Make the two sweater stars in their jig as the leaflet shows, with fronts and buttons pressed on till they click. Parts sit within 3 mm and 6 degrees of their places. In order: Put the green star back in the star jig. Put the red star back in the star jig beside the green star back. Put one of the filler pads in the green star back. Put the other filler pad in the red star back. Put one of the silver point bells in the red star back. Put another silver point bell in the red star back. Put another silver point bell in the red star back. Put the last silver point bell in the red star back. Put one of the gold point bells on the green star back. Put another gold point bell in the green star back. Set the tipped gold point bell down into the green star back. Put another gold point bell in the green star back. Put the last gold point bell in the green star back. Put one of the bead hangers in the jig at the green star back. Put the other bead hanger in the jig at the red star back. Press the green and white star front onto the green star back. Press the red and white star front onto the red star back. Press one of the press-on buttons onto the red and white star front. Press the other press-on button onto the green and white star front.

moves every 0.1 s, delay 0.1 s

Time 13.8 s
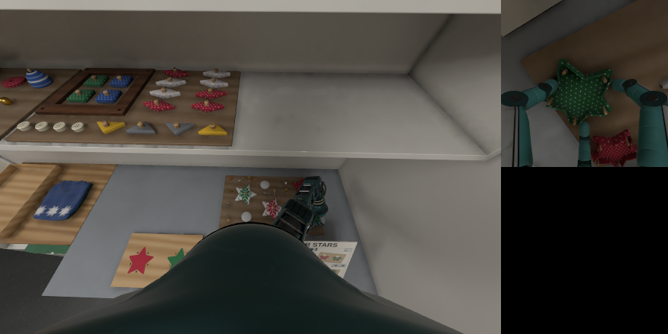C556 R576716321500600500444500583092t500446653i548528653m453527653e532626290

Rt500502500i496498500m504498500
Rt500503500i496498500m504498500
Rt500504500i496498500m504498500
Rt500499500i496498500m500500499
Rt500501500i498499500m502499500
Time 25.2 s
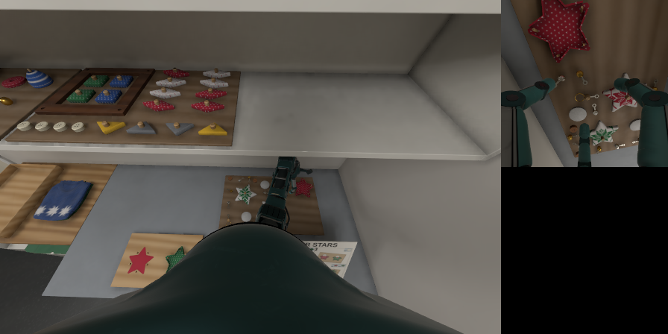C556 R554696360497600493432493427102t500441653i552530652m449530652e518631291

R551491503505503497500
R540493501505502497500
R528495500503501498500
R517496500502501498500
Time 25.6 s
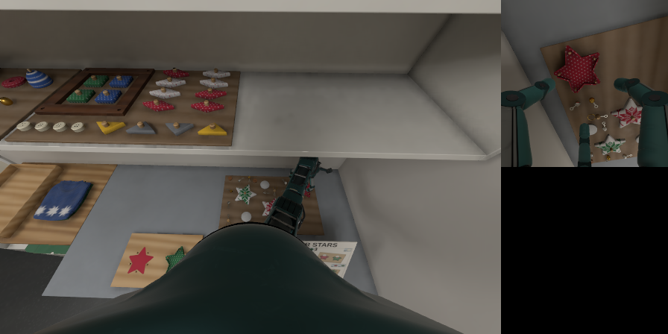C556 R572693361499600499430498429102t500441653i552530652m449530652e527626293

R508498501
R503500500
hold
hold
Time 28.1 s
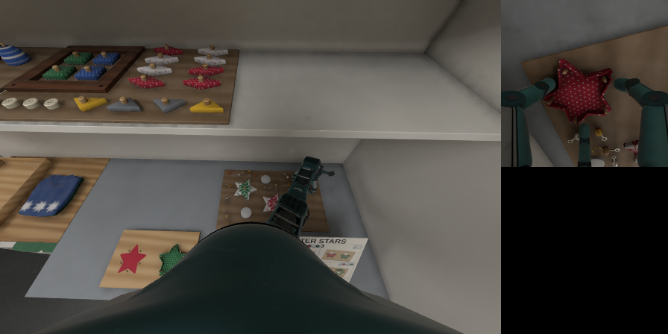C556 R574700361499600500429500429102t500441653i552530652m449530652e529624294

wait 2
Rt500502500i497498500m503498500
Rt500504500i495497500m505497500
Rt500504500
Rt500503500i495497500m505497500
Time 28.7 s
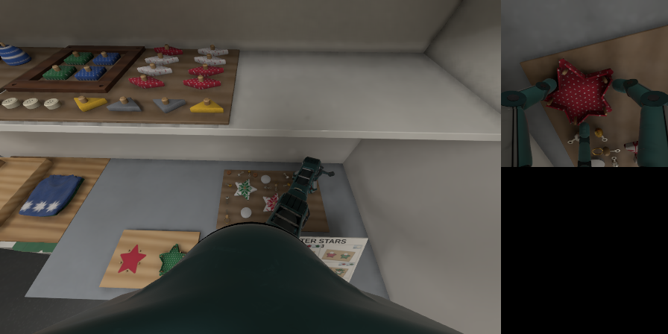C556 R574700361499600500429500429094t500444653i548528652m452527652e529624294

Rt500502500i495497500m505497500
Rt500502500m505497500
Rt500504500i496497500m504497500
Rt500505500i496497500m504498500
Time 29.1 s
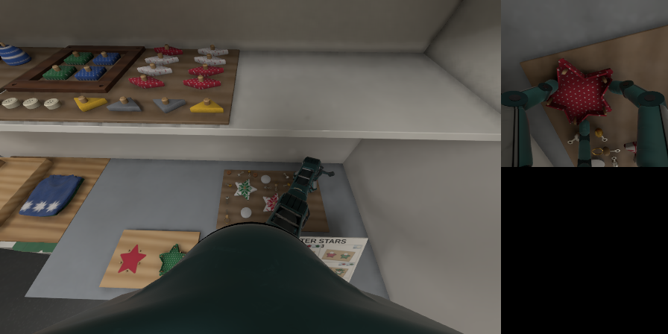C556 R574700361499600500429500429084t500447653i542524652m458524652e529624294

Rt500499500m500500501
Rt500503500i496498500m504498500
Rt500508499i491495499m510494499
Rt500514498i487492497m515491497
Rm513492497
R500498500i491494499m511493498
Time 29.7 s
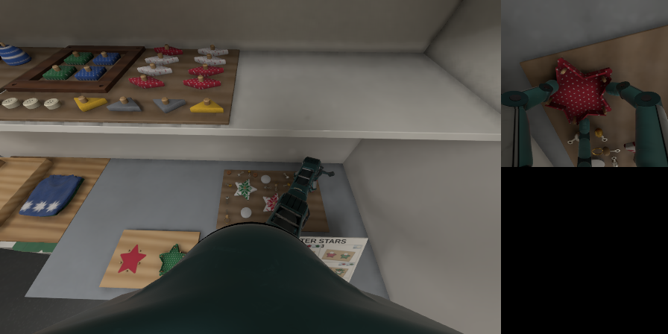C556 R574700361499600500429500429077t500446652i537521651m462522652e529624294

R500494500i494496499m509494498
R500491500i494495499m509493498
R499489499i494495499m508493498
R500489500i495495499m508492498
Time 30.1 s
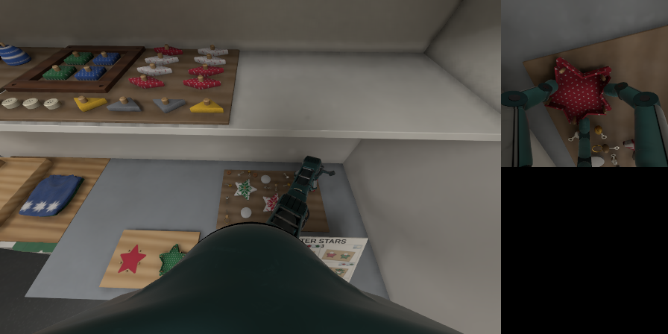C556 R574697361500600500429500429077t500446652i537521652m462522652e528625293

R500492500i495494499m508492498
Ri495494499m508492498
Ri495493499m507491498
Ri495493499m507491498
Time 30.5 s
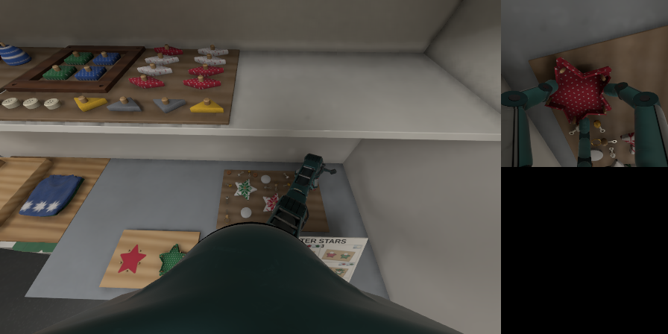C556 R574695361499600500429500429077t500446652i537521652m462522652e528626293

Ri495493499m507490498
R498499501i496492499m507490498
R490498505499499500500i496492499m506490498
R479496511499497500500i496492499m506490498
R462493518499496501500i497492499m506489498
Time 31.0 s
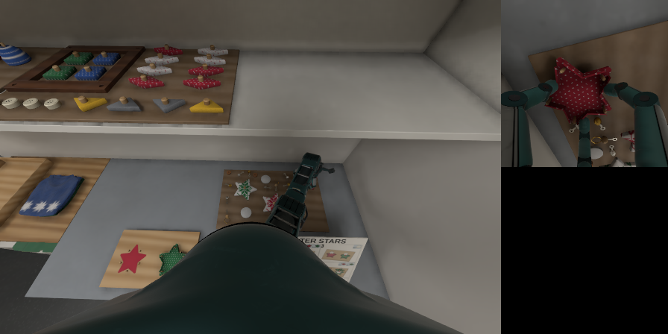C556 R570694364499600500431499428077t500446652i537521652m462522652e526626294

R446492523499495501500i497492499m506489498
R436492523498495501500i497492499m505489498
R432494519498495501500i497492499m505489498
R430495514499496502500i498492499m505489498
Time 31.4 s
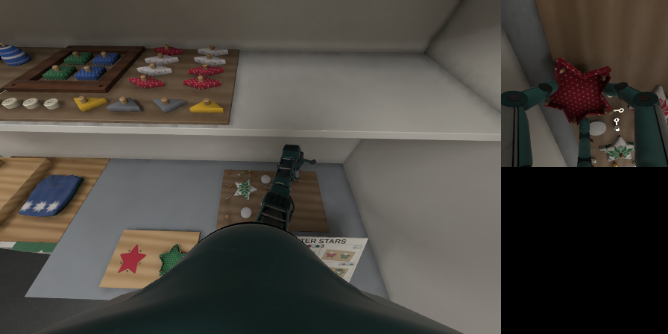C556 R540690373498600497437496423077t500446652i537521652m462522652e515627298

R430497509499497502500i498492499m505489498
R430497505499497502500i498492499m505489498
R430498502500497503500i498491499m505489499
R429497498500497503500i498491499m505489499
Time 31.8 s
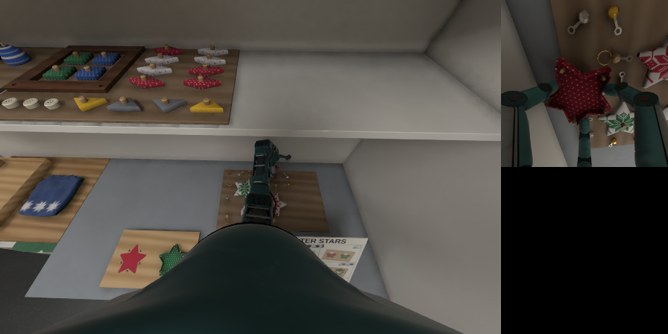C556 R510689376495600497440494420077t500446652i537521652m462522652e502629298

R429496494499497503500i498491499m505489499
R430496489497497502500i498491499m505489498
R432497484496497500500i498491499m505489498
R433498479496498499500i499491499m505489498
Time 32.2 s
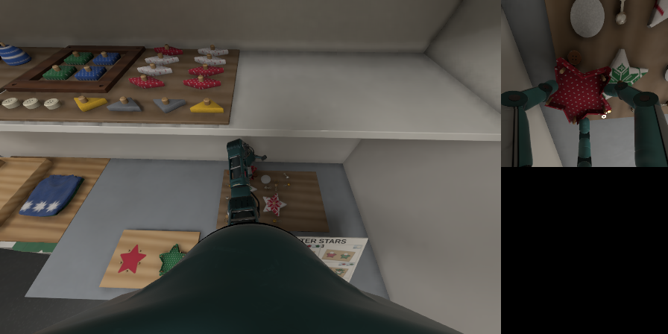C556 R480688370495600493444491418077t500446652i537521652m462522652e489630296

R435499473495498498500i499491499m505489498
R437501467495498497500i499491499m505489498
R440503462496498497500i498491499m505489498
R445506457498499498500i498491499m505489498
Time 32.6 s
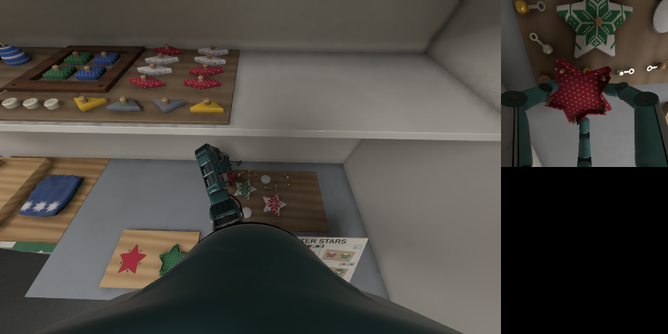C556 R453688355499599487445489417077t500446652i537521652m462522652e476630291

R448508453500499499500i499491499m505489498
R451508449501498500500i499491499m505489498
R454506447501498500500i499491499m505489498
R456503445501498499500i499491499m505489498
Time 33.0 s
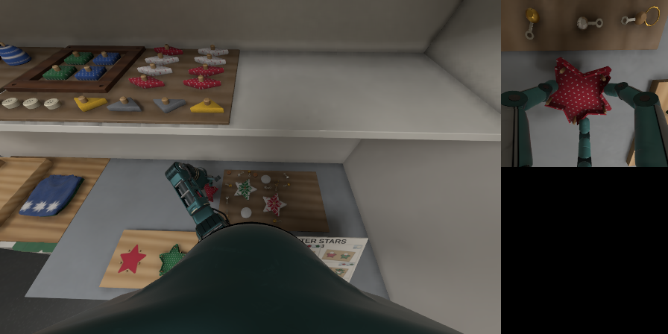C556 R435691336500599489447491416077t500446652i537521652m462522652e469635278

R457500444502499499500i499491499m505489498
R460496444503499499500i499491499m505489498
R463493445504499499500i499491499m505489499
R469492451504499500500i499491499m505489499
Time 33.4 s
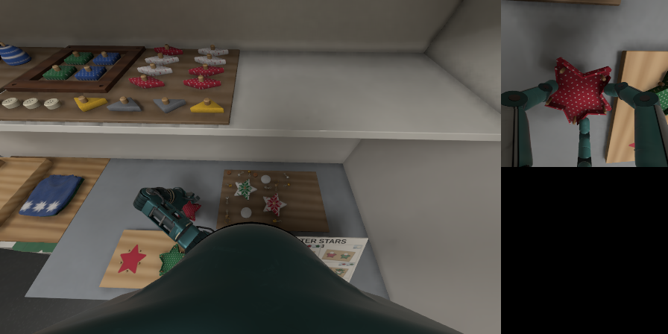C556 R416689310503600496448498414077t500446652i537521652m462522652e463637266

R475493459504499501500i499491499m505489498
R482494471503500502500i499491499m506489498
R489496480502500502500i499491499m506489498
R494498489i499491499m506489498
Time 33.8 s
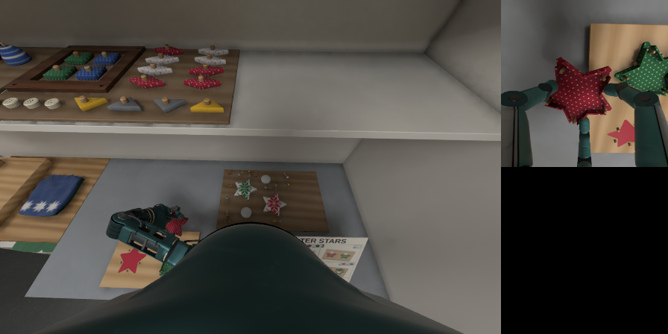C556 R409687299501600500449501414077t500446652i537521652m462522652e460637259

R497499495i499491499m506489498
Ri499491499m506489498
Ri499491499m506489498
Ri499491499m506489498
Ri499491499m506489498
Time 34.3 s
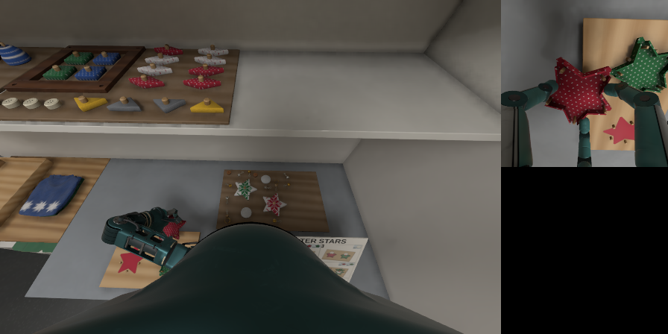C556 R408687298500600500449500414077t500446652i537521652m462522652e460637259

Ri499491499m506489498 B500500499
Ri499491499m506489498 B498500493
Ri499491499m506489498 B496500482
Ri499491499m506489498 B493500469
R501500500i499491499m506489498 B489500458
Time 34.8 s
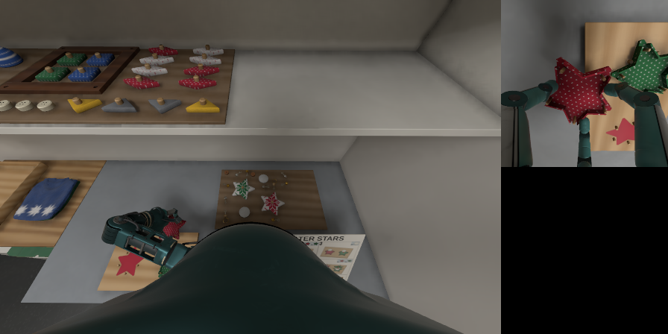C556 R408687297500600500449500414077t500446652i537521652m462522652e460637259

Ri499491499m506489498 B486501447
Ri499491499m506489498 B485501438
R501499500i499491499m506489498 B483501431
Ri499491499m506489498 B481501427
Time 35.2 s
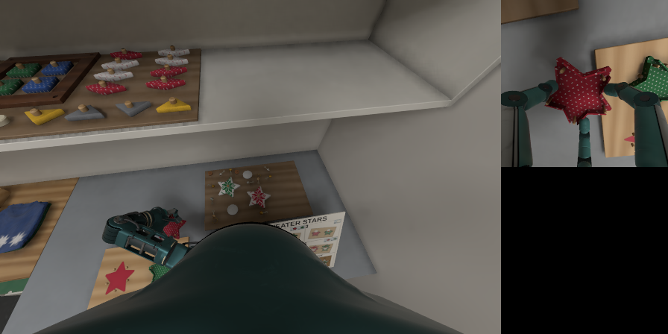C556 R408687298500600500449500414077t500446652i537521652m462522652e460637259

Ri499491499m506489498 B481501423
Ri499491499m506489498 B481501422
R500500500i499491499m506489498 B481501422
Ri499491499m506489498 B481501426
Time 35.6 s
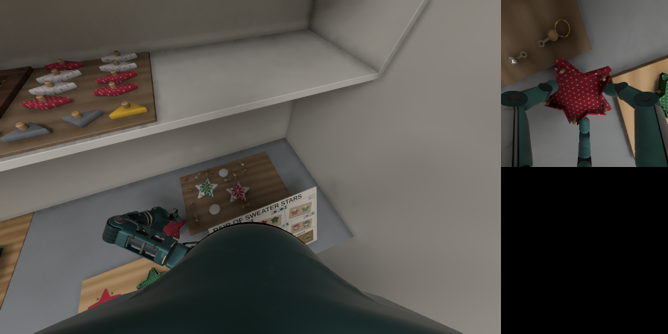C556 R408687298500600500449500414077t500446652i537521652m462522652e459637259

Ri499491499m506489498 B483501432
Ri499491499m506489498 B485501439
Ri499491499m506489498 B487501448
R499500500i499491499m506489498 B489501459
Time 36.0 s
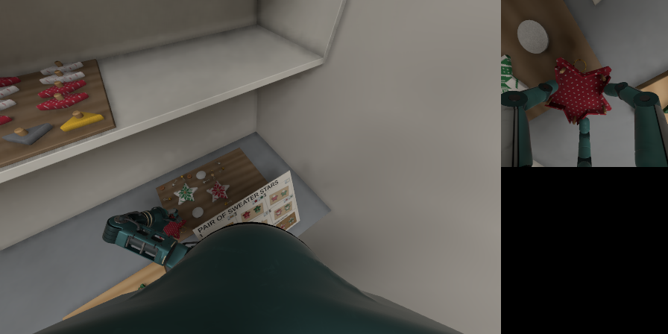C556 R408687298500600500449500414077t500446652i537521652m462522652e460637259

Ri499491499m506489498 B492500471
Ri499491499m506489498 B496500483
R499500499i499491499m506489498 B497500497
Ri499491499m506489498 B489500514
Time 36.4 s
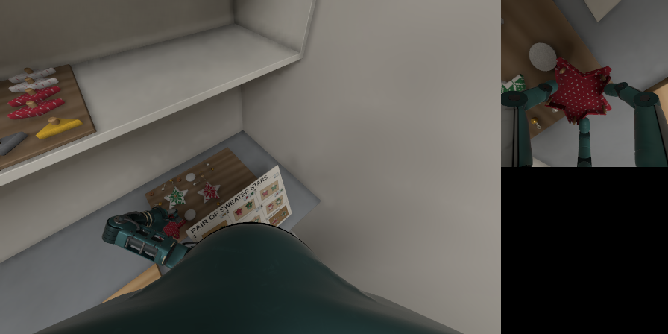C556 R408687298500600500449500414077t500446652i537521652m462522652e460637259

Ri499491499m506489498 B476500533
Ri500491499m506489498 B463499549
R499498493501499500500i500491499m506489498 B455498561
Ri499491499m506489498 B450497566
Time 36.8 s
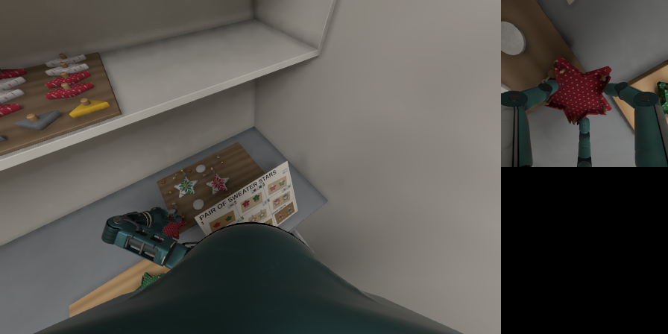C556 R408687297500600500450500414077t500446652i537521652m462522652e461637263

Ri499491499m506489498 B451497563
Ri500491499m506489498 B458498554
Ri500491499m506489498 B469499540
Ri500491499m506489498 B481499524
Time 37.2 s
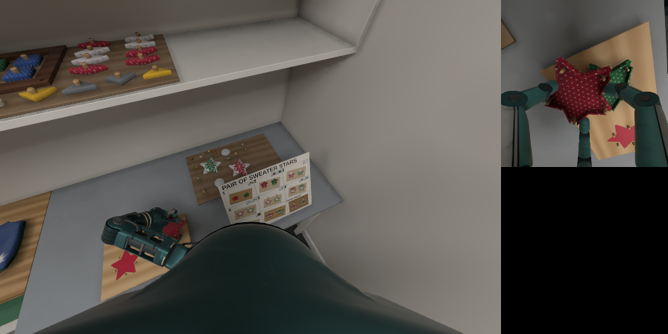C555 R408687298500600500450501414077t500446652i537521652m462522652e460637262

R501501504i500491499m506489498 B495500512
R501501504t499513499i500491499m506489498 B508500514
R500501504t499513499i500491500m506489498 B519500529
Ri500491500m506489498 B528501547
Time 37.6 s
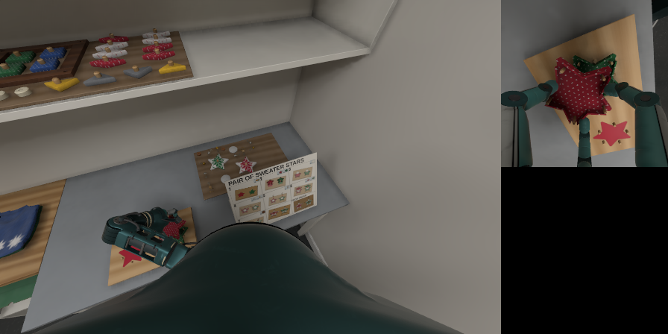C555 R408687298500600500450500414077t500446652i537521651m462522652e460637260

R499500501i500491500m506489498 B535502560
Ri500491499m506489498 B539502567
Ri500491499m506489498 B540502567
Ri500491499m507489498 B538502564
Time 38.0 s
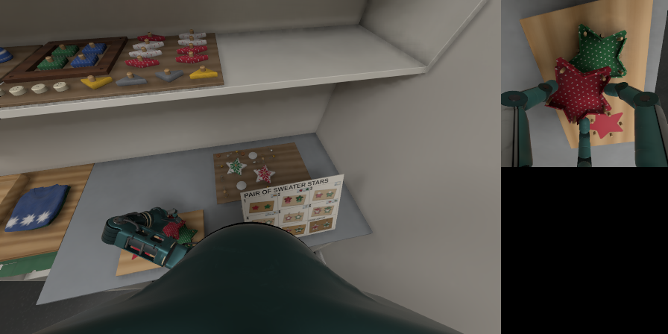C556 R408687297500600500450500414077t500446652i537521652m462522652e461637257

Ri500491499m507489498 B532502556
Ri500491499m507489498 B525501543
Rt499514499i500491499m507489498 B515500526
Rt499514499i500491500m507489498
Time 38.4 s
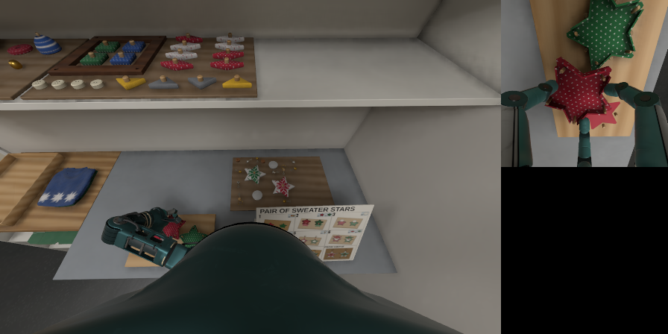C556 R408687297500600500450500414077t500446652i537521652m462522652e460637258

R501499499t499514499i500491500m507489498
Rt499514499i500491500m507489498
Rt499514499i500491499m507490498
Rt499514499i500491499m507490498
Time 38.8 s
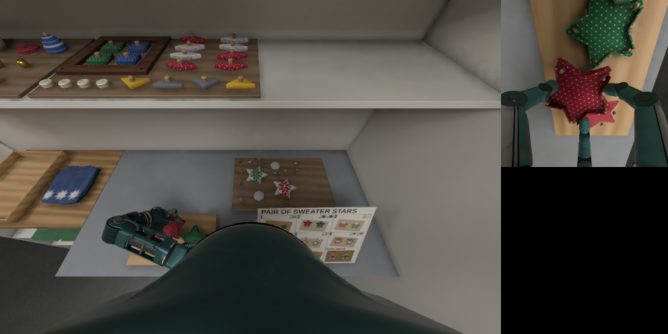C556 R408687298500600500450500414077t500446652i537521652m462522652e460637260

Rt499514499i500491499m507490498
R500500500t499514499i500491499m507489498
Rt499514499i500491499m507489498
Rt499514499i500491499m507489498
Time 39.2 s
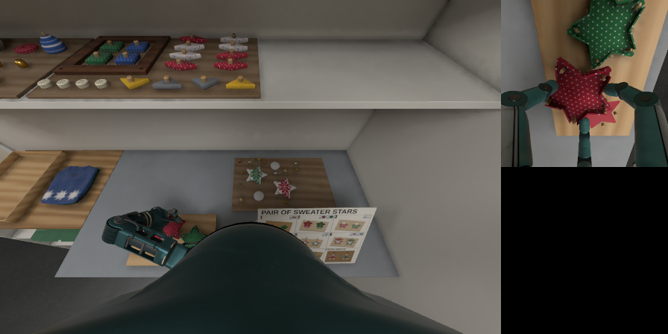C556 R408687298500600500450500414077t500446652i537521652m462522652e460637259

Ri500491499m507490498
R498499499i500491499m507490498
R492496496500501500500t499514499i500491500m507489498
R483494491500502500500t499514499i500491500m507489498
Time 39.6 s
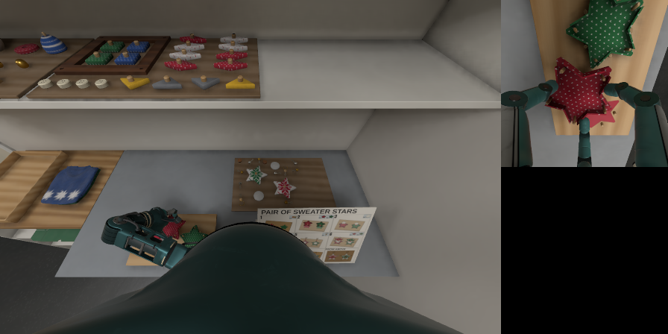C556 R406686296500600500449500414077t500446652i537521652m462522652e459637259

R471495484500505500500t499514499i500491500m507490498
R463498480500506500500t499514499i500491499m507490498
R464501480500506500500t499514499i500491499m507490498
R471504484500505500500t499514499i500491499m507490498
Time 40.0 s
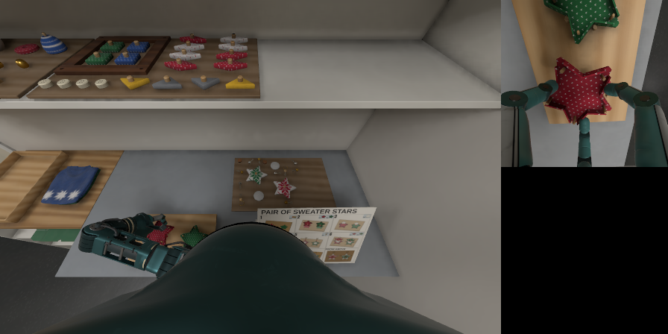C556 R393686290500600500443500418077t500446652i537521652m462522652e446629258

R481506490500504500500t499514499i500491499m507489498
R490506495i500491499m507489498
R496504498i500491499m507490498
R499502499i500491499m507490498
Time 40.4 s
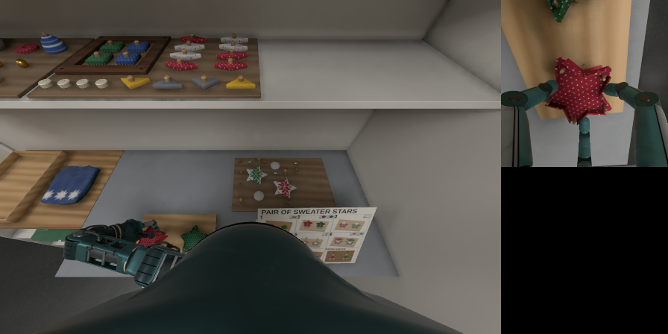C556 R387688287501600500440501420077t500446652i537521652m462522652e440623258

R500501500i500491499m507490498
Ri500491499m507489498
Ri500491499m507489498
Rt499514499i500491500m507490498
Rt499514499i500491500m507490498
Rt499514499i500491500m507490498
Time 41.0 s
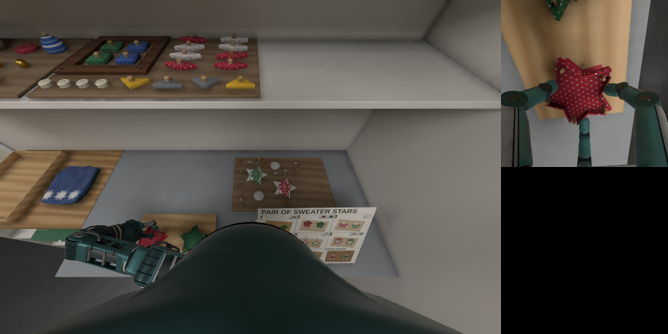C556 R387688287500600500440500420077t500446652i537521652m462522652e440623258

R501502500i500491499m507490498
R501507500500501501500i500491499m507490498
R501512500i500491499m507490498
R501514500i500491499m507490498
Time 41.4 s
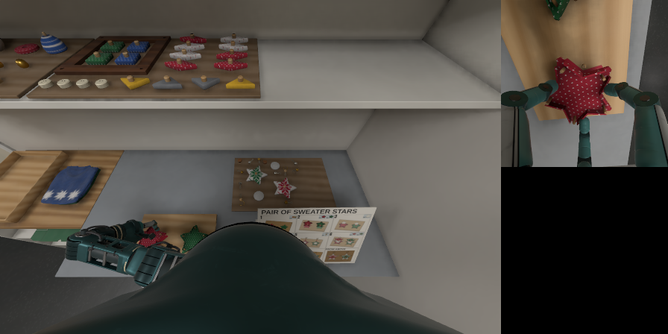C556 R388691287500600500439500421077t500446652i537521652m462522652e441624258

R500513501i500491499m507490498
R500511500i500491499m507490498
R500509500i500491499m507490498
R500506500i500491499m507490498
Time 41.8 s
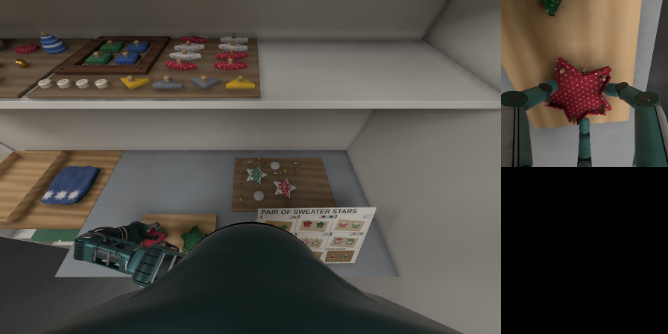C556 R388696287500600500439500421077t500446652i537521652m462522652e439623258

R500503500i500491499m507489498
Rt499514499i500491500m507489498
Rt499514499i500491500m507490498
Rt499514499i500491500m507490498
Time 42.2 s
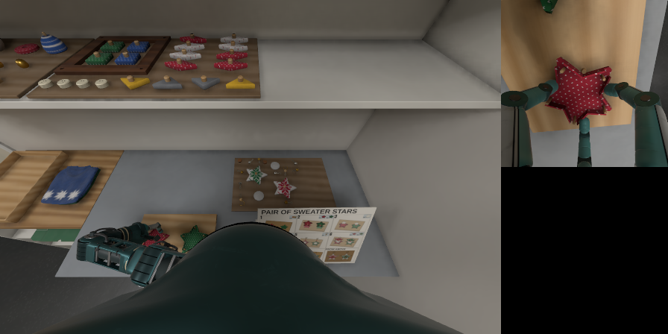C556 R388697287500600500439500421077t500446652i537521652m462522652e439622258

Ri500491499m507490498
Rt500509499i499496499m505493499
Rt500502500i500499500m501498500
Rt500499500i501500500m499500500
Rt500499500i502501500m499501500
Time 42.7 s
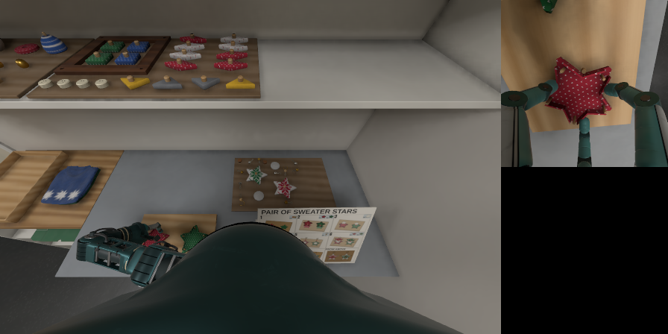C556 R388697287500600500439500421080t500444652i538522652m461522652e439622258

Rt500499500i502501500m498501500
Rt500498500i503502500m498501500
Rt500494500i508505500m491505500
Rt500491500i512507501m488507500
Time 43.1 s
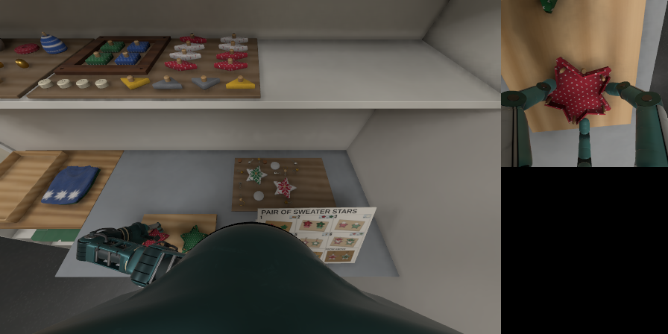C556 R388697287500600500439500421087t500441652i541524652m458524652e439622258

Rt500495500m490506500
Rt500501500m495503500
Rt500504500
Rt500504500
hold
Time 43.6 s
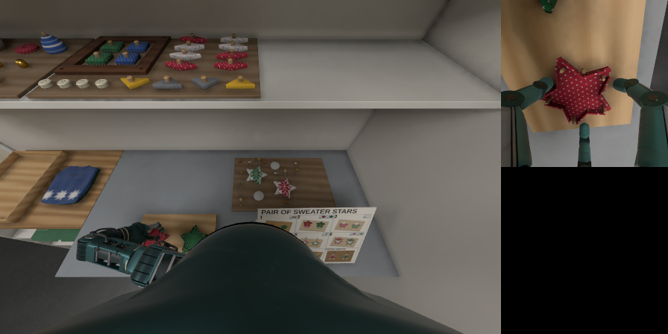C556 R388697287500600500439500421102t500440652i551529653m449530652e439622258

hold
R500498500
R500493500
R500489500
R501490500
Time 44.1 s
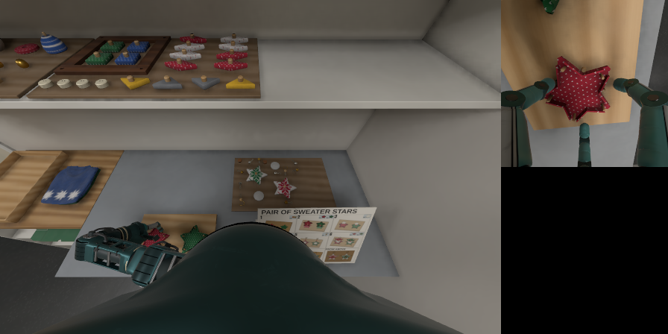C556 R387695287499600500439500421102t500440652i551529653m449530652e440623258

R501493500
hold
R500499500
hold
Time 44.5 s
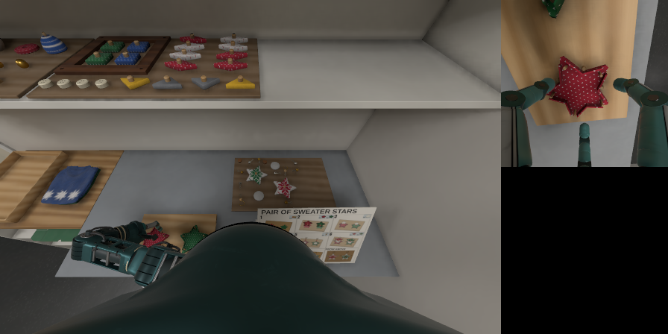C556 R388693287500600500439500421102t500440652i551529653m449530652e441624258

hold
R506495503500501500500t500504500i497498500m504498500
R514489507500502501500t500509500i492496500m508495500
R527487513502504504500t500511500i490494500m511494500
R537487517504505506500t500509500i490494500m511494500
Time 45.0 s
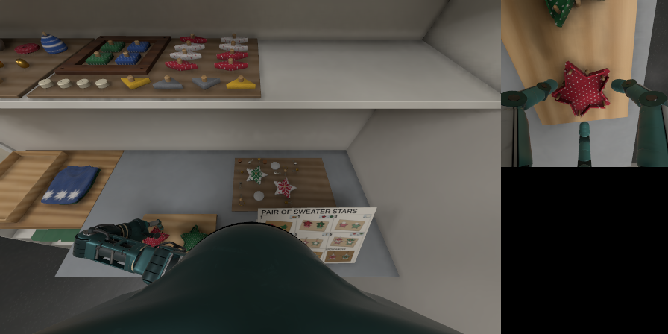C556 R394689290497600501437499423086t500448652i545526653m456526652e448630258

R547487521506507509500t500509500i490494500m510494500
R555487524508510512500t500511500i495497500m504498500
R561489527509512510500t500505500i495497500m504498500
R564492530507513505500t500505500i496498500m503498500
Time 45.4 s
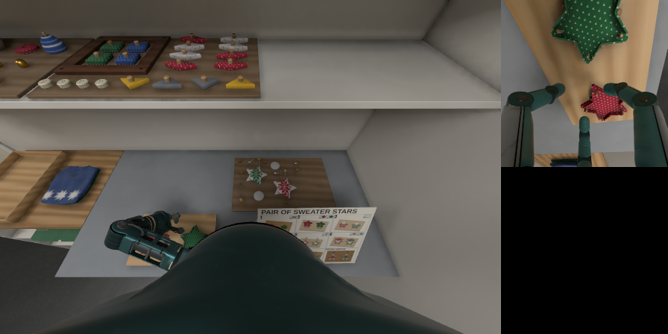C556 R415684300483598513427497432066t500460653i536521653m464521652e471642255

R565496531505514501500t500503499i494497499m506497499
R564499532502514499500t500502500i498499500m502499500
R564501532499515496500
R564503532496515494500
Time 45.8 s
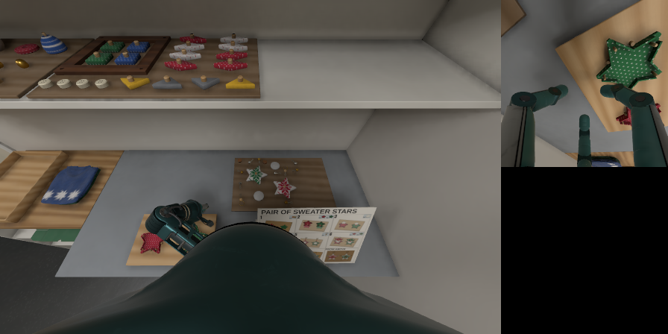C556 R446683315488598519413499451059t500462652i533519653m467519652e485646254

R564505532493515494500
R564507533490515494500
R563509533489514494500
R563510533489513496500
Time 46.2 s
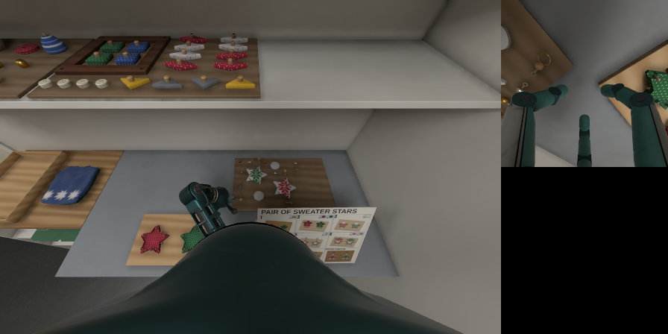C556 R470685326497600507405500467060t500462652i533519653m467519652e488645262

R563509532492513497500
R562508531497512498500
R556509528500510499500
R548511523500508499500
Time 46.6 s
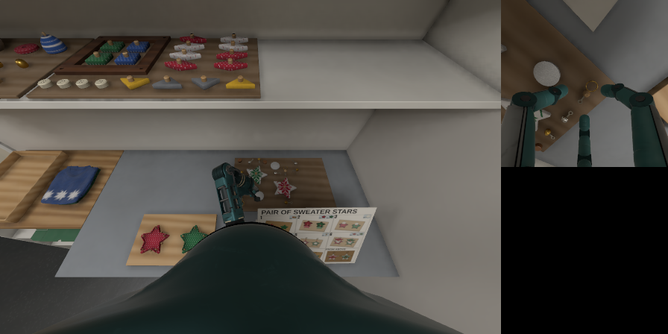C556 R499690339499600499401499486060t500462652i533519653m467519652e492643272

R535513517500506499500
R521514511501504499500
R510511506
R503506502
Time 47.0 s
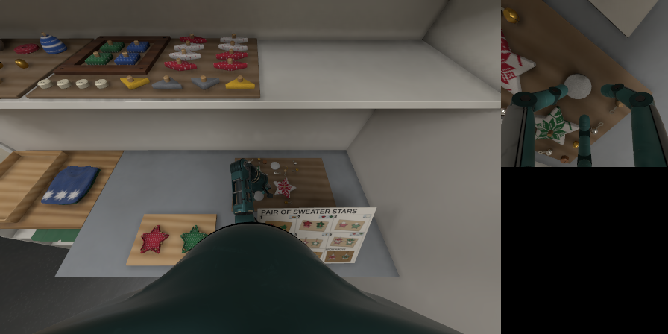C556 R507695343500600500400499490060t500462652i533519653m467519652e495641276

hold
hold
hold
Rt500491500i496498500m505497500
hold
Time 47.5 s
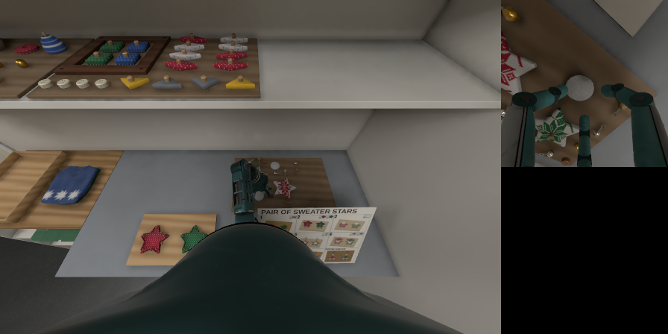C556 R507695343500600500400500490060t500460653i532519653m468519652e495641276

Rt500491500m504498500
Rt500495500
hold
hold
